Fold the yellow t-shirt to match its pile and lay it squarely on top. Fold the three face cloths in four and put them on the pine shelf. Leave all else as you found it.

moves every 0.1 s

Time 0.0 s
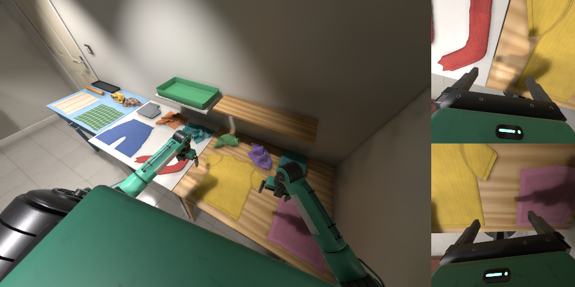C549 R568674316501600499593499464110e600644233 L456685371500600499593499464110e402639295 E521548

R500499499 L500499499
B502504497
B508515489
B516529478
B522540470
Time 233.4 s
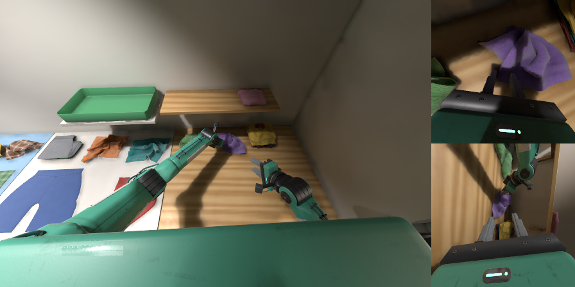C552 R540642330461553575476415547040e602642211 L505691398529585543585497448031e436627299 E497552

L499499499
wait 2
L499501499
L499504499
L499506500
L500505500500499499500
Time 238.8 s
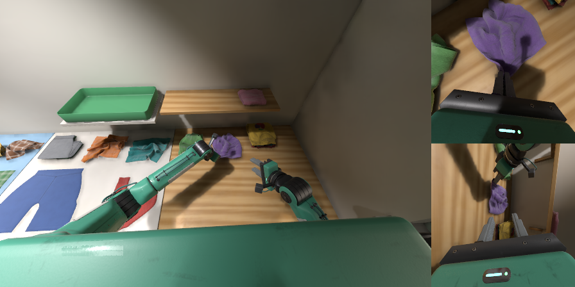C552 R540642331461553575476415547040e602642211 L498681368529586542573509432003e413637284 E497552

L482469468501512504500e464491496
L482465470501513504500e466488498
L482463471501513505500
L482461474502513505500
L481459476502513505500
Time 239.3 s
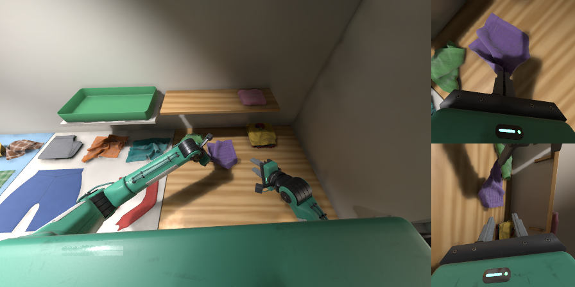C552 R540642331461553575476415547040e603642211 L488663353531587538555516418003e395631282 E497552

L482458479501513505500
L483458482501512505500
L484458486501511504500
L485458488501510503500
L485457488501509502500
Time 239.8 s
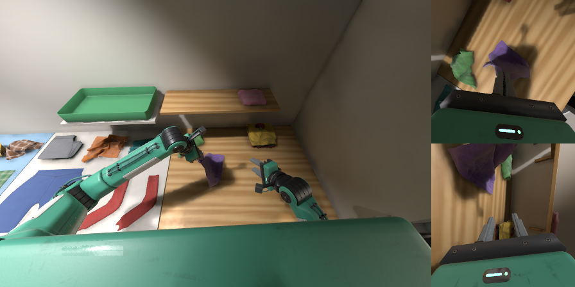C552 R540642331461553575476415547040e603642211 L479641345532588534536521409003e383620285 E497552

L486456489500509502500
L487456490500509502500
L487455491501509502500
L487454492501509502500
L488454493501508502500
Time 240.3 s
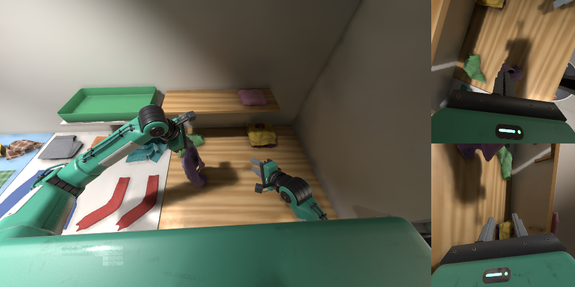C552 R540642331461553575476415547040e603642211 L472617341534589529520524405003e376608291 E497552

L490457494501508502500
L492461496500507501500
L493468498500506501500
L495478498500504501500
L497489499
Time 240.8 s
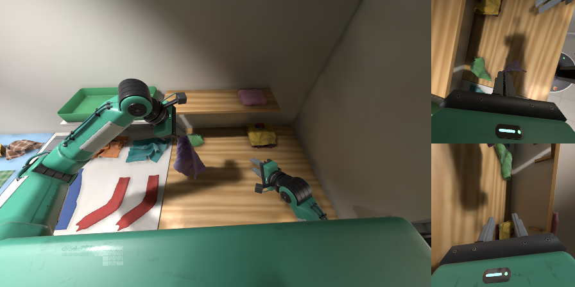C552 R540642331461553575476415547040e603642211 L468600339536590526510524404003e374598296 E497552

L499496499
hold
hold
hold
hold
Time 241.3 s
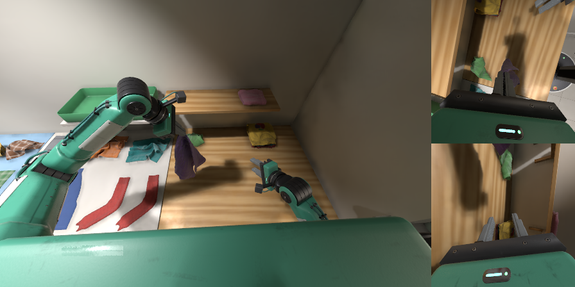C552 R540642331461553575476415547040e603642211 L468600339535590526510524404003e374598297 E497552

L501499499501501500500
hold
L501500499
hold
hold
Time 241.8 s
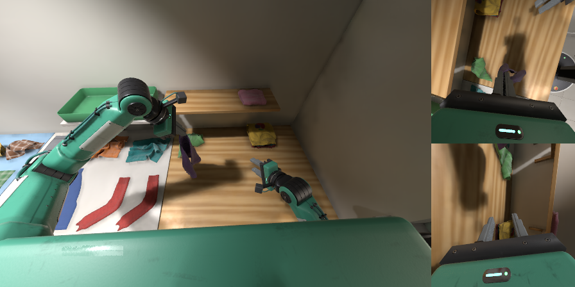C552 R540642331461553575476415547040e603642211 L469600340536589527510525404003e374598297 E497552

hold
hold
hold
hold
hold
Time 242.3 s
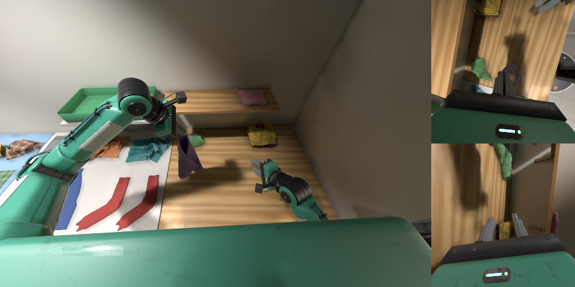C552 R540642331461553575476415547040e603642211 L468600340536589527510525404003e374598297 E497552

hold
hold
hold
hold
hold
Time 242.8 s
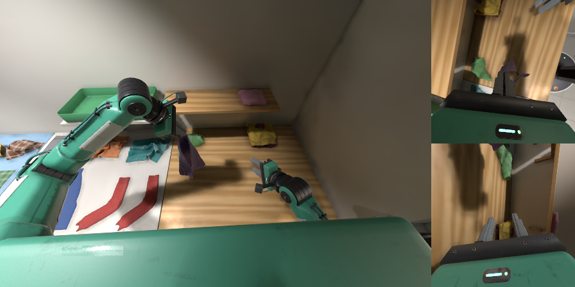C552 R540642331461553575476415547040e603642211 L468600340536589527510525404003e374598297 E497552

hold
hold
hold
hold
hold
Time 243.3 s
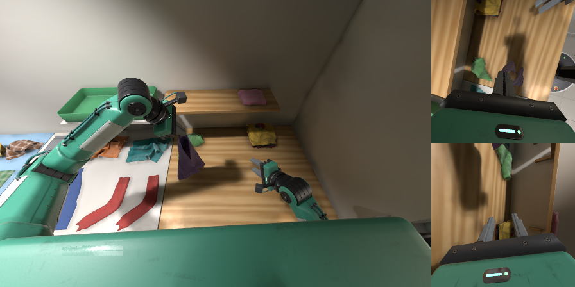C552 R540642331461553575476415547040e603642211 L468600340536589527510525404003e374598297 E497552

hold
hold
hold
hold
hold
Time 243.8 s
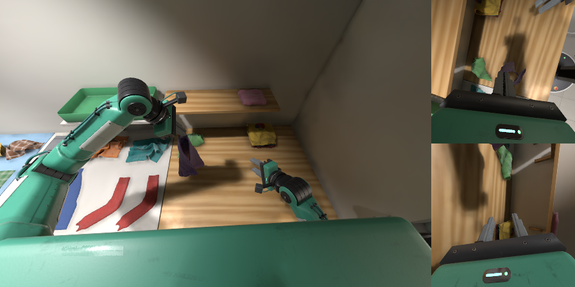C552 R540642331461553575476415547040e603642211 L468600340536589527510525404003e374598297 E497552

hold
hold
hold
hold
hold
